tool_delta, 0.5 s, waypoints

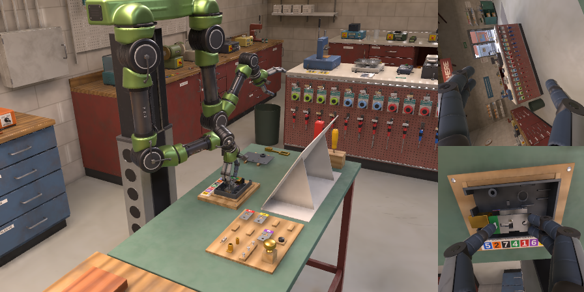R 34 821 1634, -1 100 0, -49 -1 -87, 54, tips 0 -35 145, 12 36 147, -12 36 147. L 291 493 2072, 82 32 47, -38 92 4, 120, tips 0 69 145, 12 -68 147, -12 -68 147. Base. Camera 1760, -1 38 93, 100 3 0

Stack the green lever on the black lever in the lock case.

R500500503500500500485t500515496i500488498m500487498 L500500500i500500500m500500500 B500500500
